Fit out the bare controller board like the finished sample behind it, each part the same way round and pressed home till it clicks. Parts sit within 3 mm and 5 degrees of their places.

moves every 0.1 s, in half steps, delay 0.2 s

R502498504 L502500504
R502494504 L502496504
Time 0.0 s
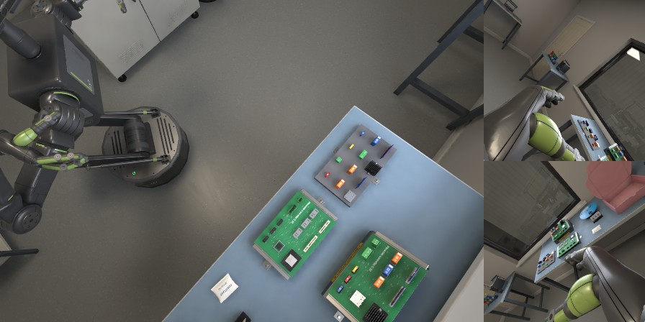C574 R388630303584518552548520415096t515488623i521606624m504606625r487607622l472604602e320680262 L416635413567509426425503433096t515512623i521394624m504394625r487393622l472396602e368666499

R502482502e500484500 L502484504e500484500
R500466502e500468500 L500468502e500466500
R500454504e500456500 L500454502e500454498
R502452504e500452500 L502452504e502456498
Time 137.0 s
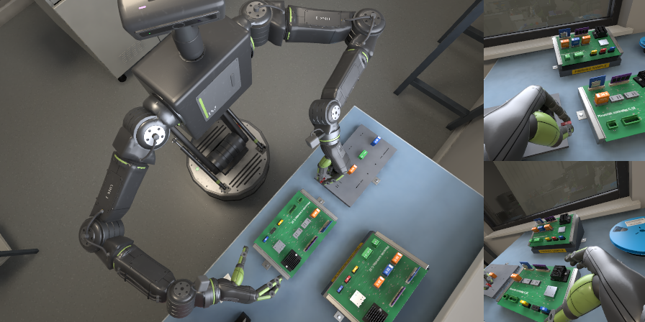C574 R500684226556553564575500434096t515488623i521606624m504606625r487607622l472604602e391674250 L549692286472587459420502560000t515462624i516446625m506456569r491459561l479460555e580653391

L428484434
L428488434500500500500
L425492433
L428496434
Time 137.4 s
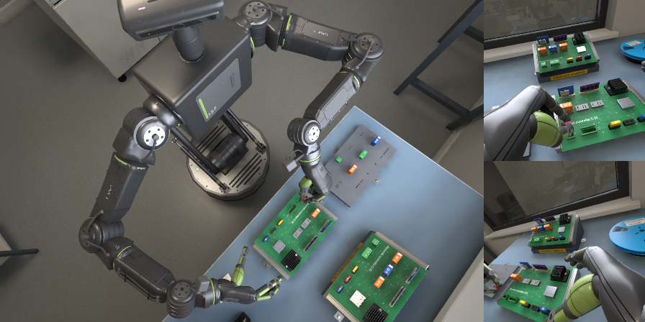C574 R500684226556553564575500434096t515488623i521606624m504606625r487607622l472604602e391673250 L533688271472588460420502559000t515462624i516446626m506457568r490459560l479460554e575651369

L432502440502500500500
L441506447
L452512458
L465518469
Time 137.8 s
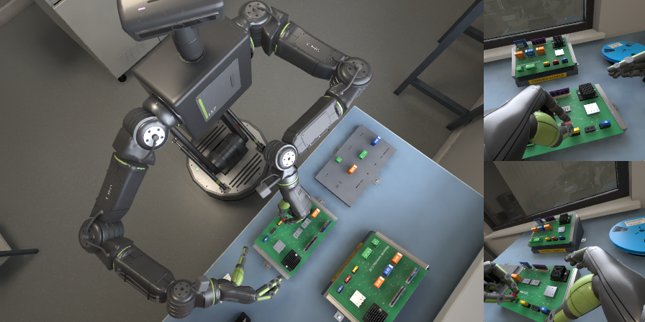C574 R500684226556553564575500434096t515488623i521606624m504606625r487607622l472604602e391673250 L516689255472588462420501560000t515462624i516446626m506457568r490459560l479460554e561651346

L478522484
L491520495
L498510500
Lt502496499
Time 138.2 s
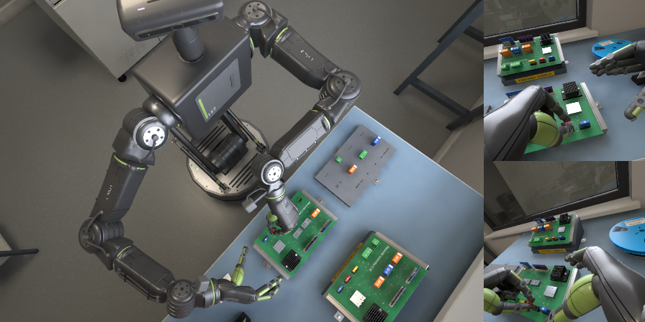C574 R500684226556553564575500434096t515488623i521606624m504606625r487607622l472604602e391673250 L511693250472588462420501560000t515462624i516446626m506457568r490459560l479460554e556653341

hold
L500498504
hold
L500498502498500498500
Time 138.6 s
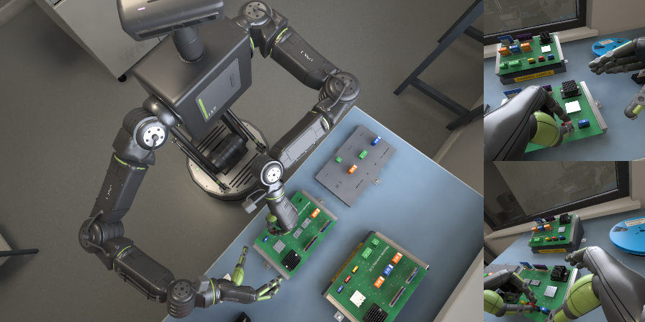C574 R500684226556553564575500434096t515488623i521606624m504606625r487607622l472604602e391673250 L510694250472588462420501560000t516462624i516446626m506457568r490459560l479460554e556653341

L500498502496500496500
L498500502
L500504504498500498500
L500504502
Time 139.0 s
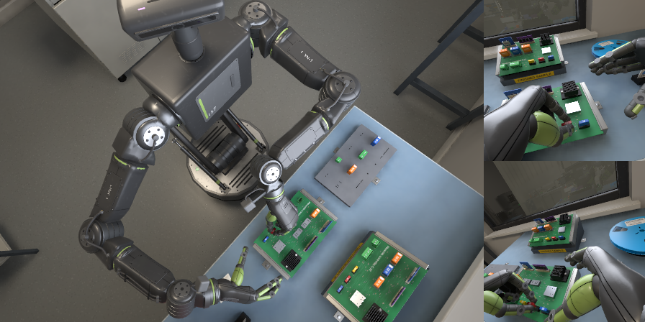C574 R500684226556553564575500434096t515488623i521606624m504606625r487607622l472604602e391673250 L510694250473588460420503560000t516462624i516446626m506457568r490459560l479460554e556653341

L500504502
hold
Lt499496499
hold
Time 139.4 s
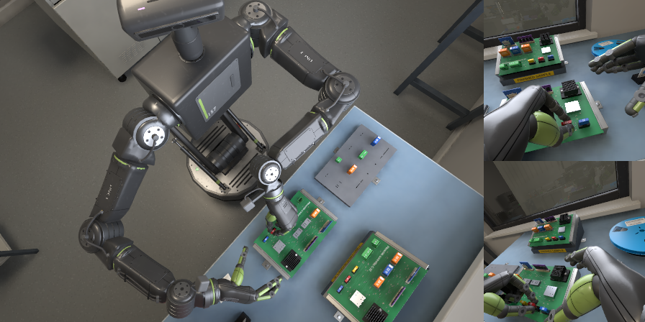C574 R500684226556553564575500434096t515488623i521606624m504606625r487607622l472604602e391673250 L510695250474588459420504560000t517462624i516446626m506457568r490459560l479460554e556654341

hold
L500498504494502505500
L503500506489502511500
L503500506489502511500
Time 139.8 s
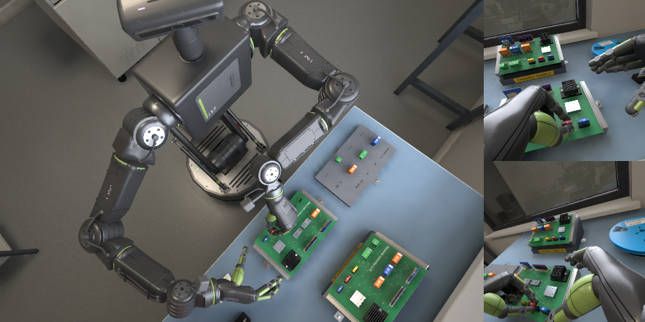C574 R500684226556553564575500434096t515488623i521606624m504606625r487607622l472604602e391673250 L510695250474587459420504560000t516462624i516446626m506457568r490459560l479460554e556654341

L503500506491502509500
hold
hold
hold
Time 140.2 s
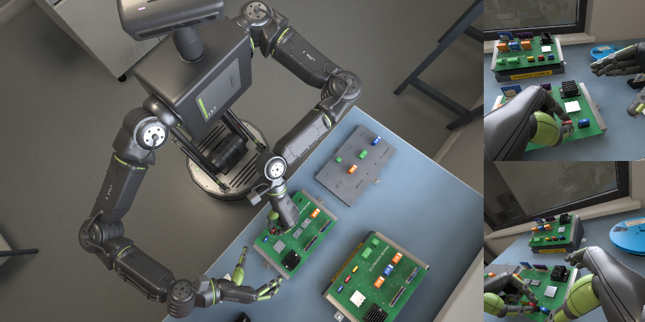C574 R500684226556553564575500434096t515488623i521606624m504606625r487607622l472604602e391673250 L511695251467582453421502561000t516462624i516446626m506457568r490459560l479460554e560658345

L498498502
hold
hold
hold
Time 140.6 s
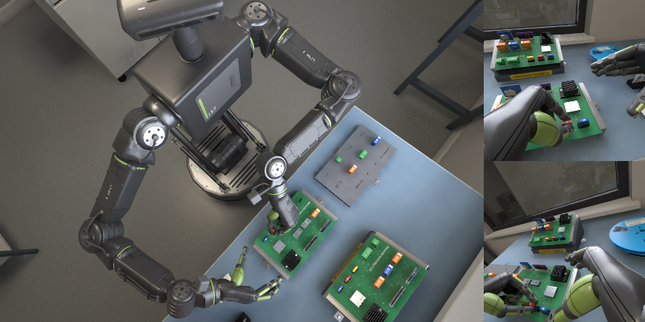C574 R500684226556553564575500434096t515488623i521606624m504606625r487607622l472604602e391673250 L511695250467582453420502561000t516462624i516446626m506457568r490459560l479460554e560658345

hold
L500500502
hold
hold
hold
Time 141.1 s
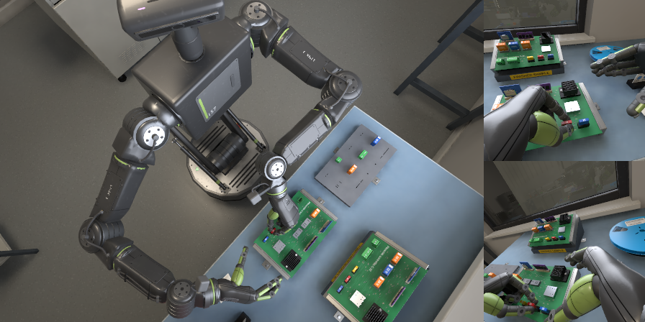C574 R500684226556553564575500434096t515488623i521606624m504606625r487607622l472604602e391673250 L511695250467582453421502561000t516462624i516446626m506457568r490459560l479460554e560658345

L498496502
hold
L500496502495500507500
L500498504491500511500
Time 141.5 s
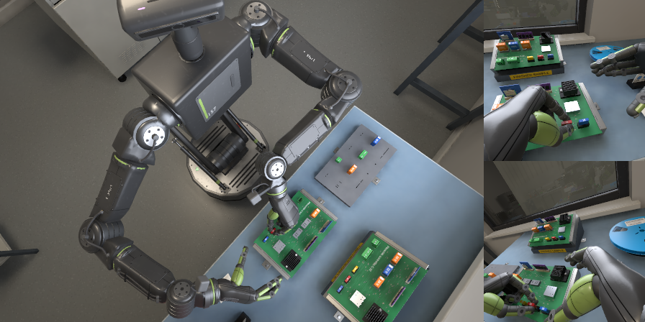C574 R500684226556553564575500434096t515488623i521606624m504606625r487607622l472604602e391673250 L511695250467582453420502561000t515462624i516446626m506457568r490459560l479460554e559658344

L500498504493500509500
L500498502
hold
hold
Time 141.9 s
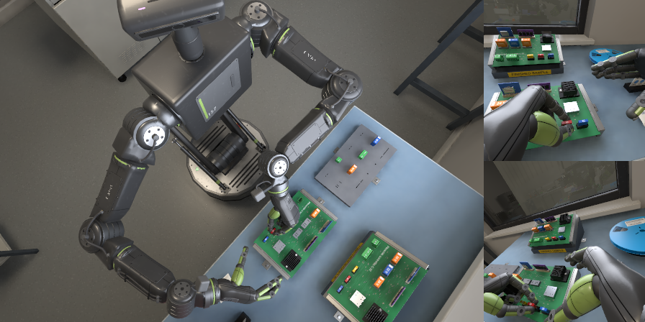C574 R500684226556553564575500434096t515488623i521606624m504606625r487607622l472604602e391673250 L511695250462578450420500561000t515462624i516446626m506457568r490459560l479460554e561660347

hold
hold
L500500502
L500502502
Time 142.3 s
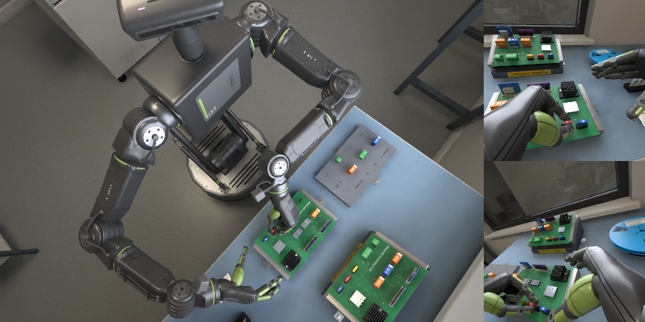C574 R500684226556553564575500434096t515488623i521606624m504606625r487607622l472604602e391673250 L510695250462578450420500561000t515462624i516446626m506457568r490459560l479460554e561660347

hold
hold
hold
L500500504t501492497i501509496
